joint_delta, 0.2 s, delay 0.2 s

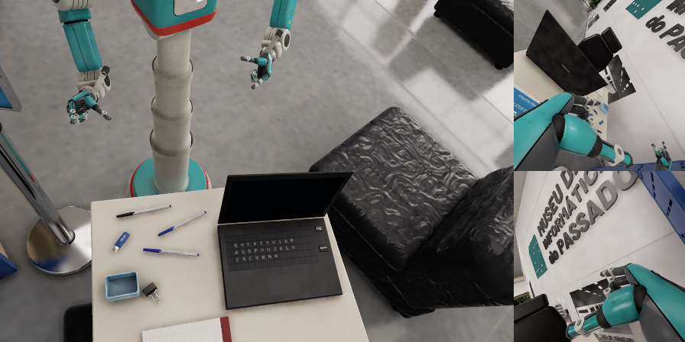R joints -40 13 6 82 46 68 56, 160 -303 305, 100 0 8, -3 -92 39, 47, tips 10 -8 81, 10 69 82, 4 29 49, -7 26 44, -14 26 40. L joints 1 59 -56 98 8 35 138, 216 88 317, -8 -99 15, -90 13 41, 47, tips 10 8 81, 10 -69 82, 4 -29 50, -7 -26 45, -14 -26 40. Torso joints 572. Camera 678 -427 994, -28 45 -85, 60 77 21

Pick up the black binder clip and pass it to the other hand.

R502500499497500501501501t500500500i500500500m500500500r500500501l500500500 L599356485402473471377499t500500500i500500500m500501500r500500499l500500500
